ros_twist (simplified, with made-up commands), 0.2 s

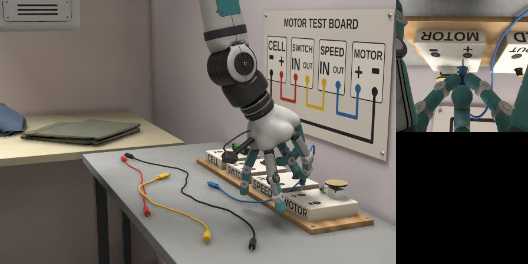R 534 -312 84, 55 -4 -83, 68 59 43, 77, tips 0 -107 138, 111 -36 129, 8 6 143, 13 -17 93, -7 -5 143. Base. Camera -40 -1259 383, 35 92 -20, 93 -36 -1

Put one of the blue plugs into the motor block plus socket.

twist: {linear: {x: 0.015, y: 0.015, z: -0.020}, angular: {x: 0.03, y: 0.00, z: 0.05}}
gripper: {position: 0.073}
thumb: {thumb_x: 0.000, thumb_y: 0.000, thumb_z: 0.000}
index: {index_x: 0.000, index_y: 0.000, index_z: 0.000}
middle: {middle_x: 0.000, middle_y: 0.000, middle_z: 0.000}
ring: {ring_x: 0.000, ring_y: 0.000, ring_z: 0.000}
little: {little_x: 0.000, little_y: 0.000, little_z: 0.000}
cmd_vel: {linear: {x: 0.000, y: 0.000}, angular: {z: 0.00}}
